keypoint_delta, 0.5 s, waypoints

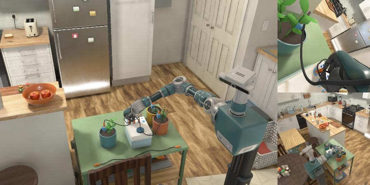R -41 1222 1538, 14 98 17, -76 0 65, 0, tips 18 38 107, 19 57 107, 6 44 74, -10 40 66, -21 39 59. Base. Camera 1374, 1 54 84, 100 -2 0

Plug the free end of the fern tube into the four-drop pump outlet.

R501520500501500501501500501t500503497i501496499m500500497r500500497l500500499 B500500500
